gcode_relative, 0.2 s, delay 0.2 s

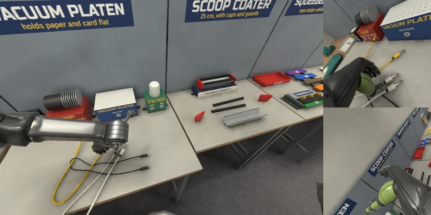R 499 -210 1430, 80 56 -19, 57 -82 -3, 96, tips 15 -12 123, 21 106 124, 4 106 125, -13 107 122, -28 104 102. L 420 169 880, 3 -4 -100, -50 -87 2, 25, tips 15 -26 124, 21 -66 125, 4 -67 125, -12 -68 121, -27 -69 109. Base. Camera 105 -11 1404, 71 -9 -69, -13 -99 0

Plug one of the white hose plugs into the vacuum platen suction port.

T2 G91 G1 X8.8 Y0.5 Z-18.8 A-0.4 B0.6 C0.5 S25.6
